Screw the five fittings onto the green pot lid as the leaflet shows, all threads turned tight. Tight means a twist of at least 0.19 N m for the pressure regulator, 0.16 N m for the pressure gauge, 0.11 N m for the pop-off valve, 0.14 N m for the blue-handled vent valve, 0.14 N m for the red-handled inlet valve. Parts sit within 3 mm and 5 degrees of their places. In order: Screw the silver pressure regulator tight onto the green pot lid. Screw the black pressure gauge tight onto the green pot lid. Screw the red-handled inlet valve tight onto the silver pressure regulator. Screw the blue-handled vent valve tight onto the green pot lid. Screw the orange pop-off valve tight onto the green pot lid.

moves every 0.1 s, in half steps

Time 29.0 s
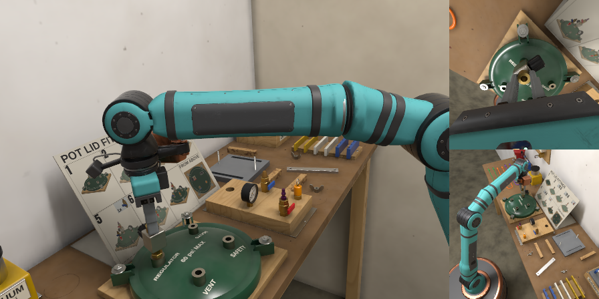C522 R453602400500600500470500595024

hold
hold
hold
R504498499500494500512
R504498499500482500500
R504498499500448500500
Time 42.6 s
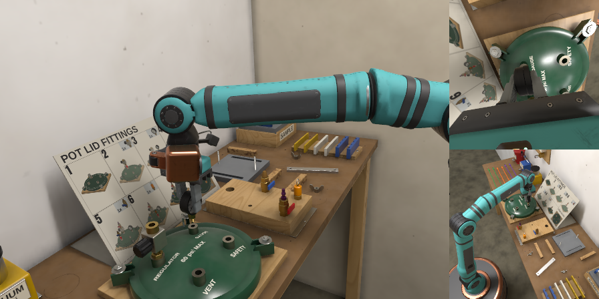C522 R469607425500600500584500446027

R502508499
R502510499
R503510501
R503510501
R503510501
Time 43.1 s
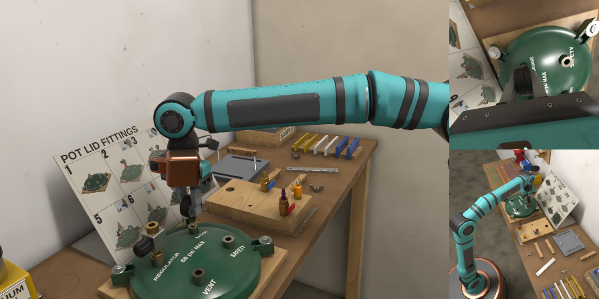C522 R469610425500600500584500446027

R503508498
R502510499
R503510501
R503508501
R503512501
R503496501
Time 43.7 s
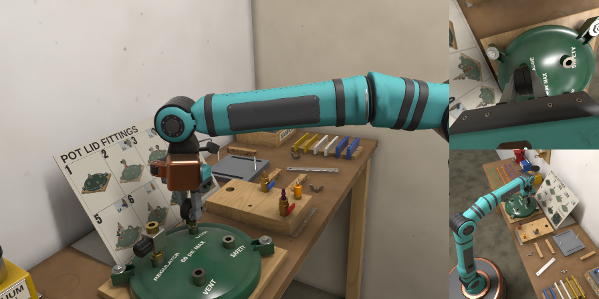C522 R469612425500600499584500446027

hold
hold
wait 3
R504496502502546499500
R504496502502590499500
R504496502502622499500
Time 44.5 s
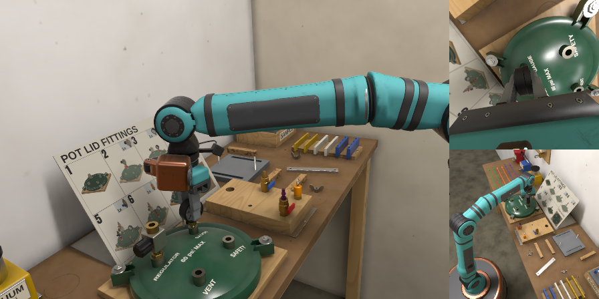C522 R469612425500600499570500428027

R504496501501628499500
R504498501501630498500
R506498502501630498500
R506498501500630500500
R506498500500630498500
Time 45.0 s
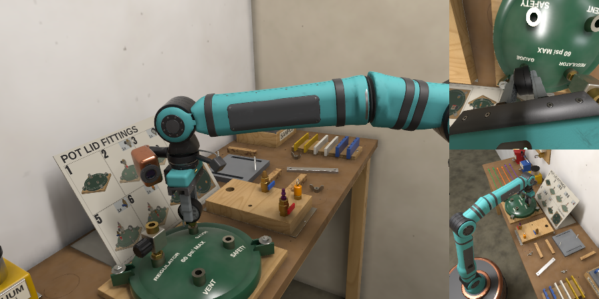C522 R469612425499600500478500402027

R504498501500632498500
R504498500499632498500
R504498499500630500500
R504498499500630500500
R504498500498630499500
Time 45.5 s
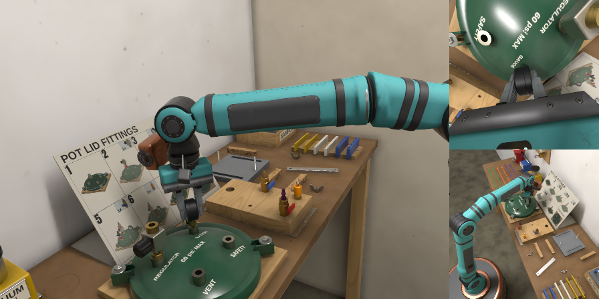C522 R469612425500600500406500466027

R504498500498630499500
R504498499500630500500
R504498500500630500500
R504498499498630500500
R502498499498628501500
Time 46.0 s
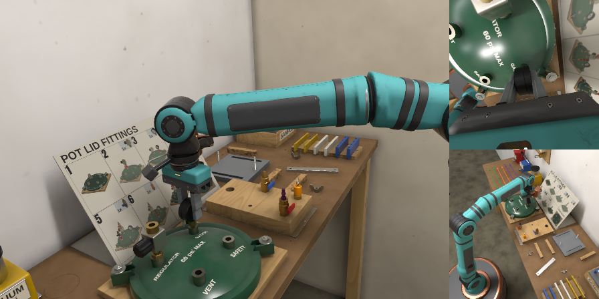C522 R469612425500600500427500569027

R502498499498628501500
R503498500500622500500
R503498499500586500500
hold
hold
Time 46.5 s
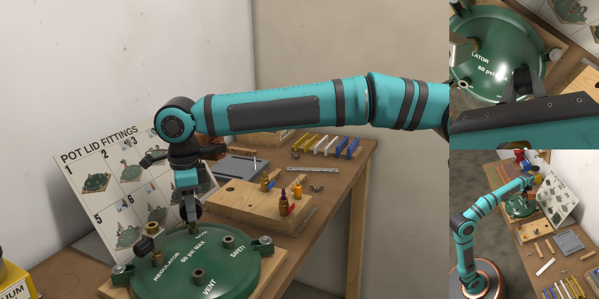C522 R469612425500600500485500599027

hold
hold
R502498500500500502540
R502498500500500502540
R502496500500500500529
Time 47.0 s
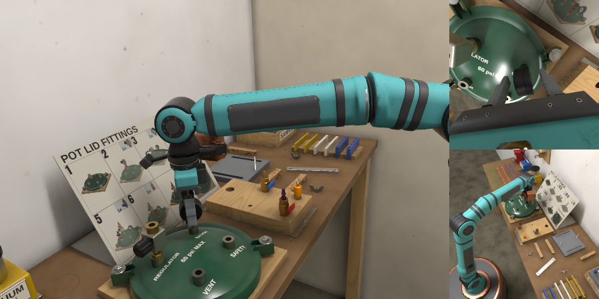C522 R469612425500600500486500599067

hold
hold
hold
R504496499500478500500
R504498499500436500500
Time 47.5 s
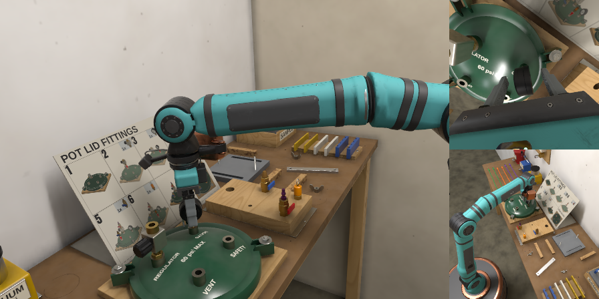C522 R469612425501600500479500598069

R502498498500398500500
R503498499499378502500
R503496499499374502500
R503496500500374500500
R503496500500374500500
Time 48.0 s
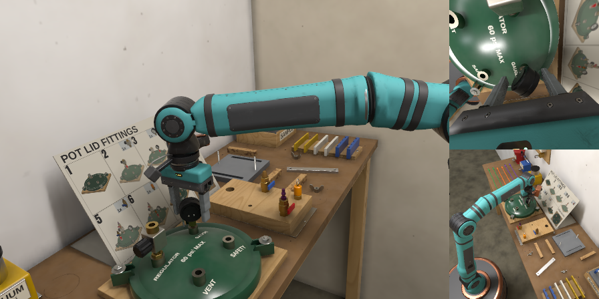C522 R469612425500600500414500550069

R502498499500372500500
R502496499501372502500
R504496500500374502500
R504496500500374502500
R504498501500374500500
